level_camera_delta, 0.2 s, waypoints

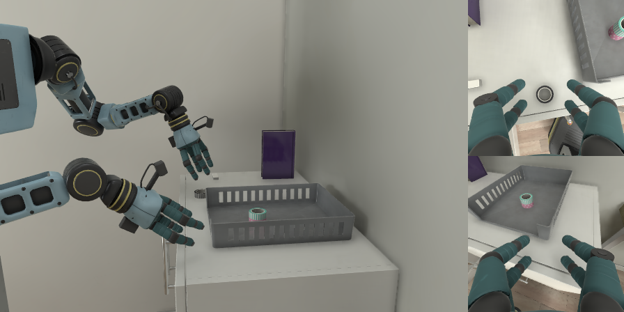R -96 316 702, 74 57 37, 44 0 -90, 48, tips 19 -32 131, 19 32 131, -19 32 131, -19 -32 131. L -92 292 1046, 42 91 -3, -6 0 -100, 62, tips 19 39 131, 19 -39 131, -19 -39 131, -19 39 131. Camera 376, 0 24 97, 100 0 0

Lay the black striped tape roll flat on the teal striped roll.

R500502501499501500501t500500500i500500500m500500500r500500500 L500503500501499500501t500500500i500499500m500499500r500501500
